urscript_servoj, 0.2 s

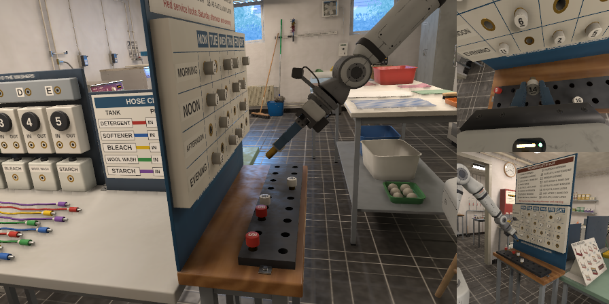R joints -18 7 127 1 -1 12, 570 169 1037, 68 23 -69, 16 -97 -16, 25. Torso joints 462. Camera 400 917 1249, 36 -89 -28, -93 -36 -7
servoj([-0.3203, 0.1228, 2.2246, 0.0218, -0.0101, 0.2055])
rq_move(196)
set_torso([0.462])

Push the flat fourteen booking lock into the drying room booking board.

servoj([-0.2831, 0.1062, 2.2688, 0.0707, -0.2038, 0.1373])
rq_move(254)
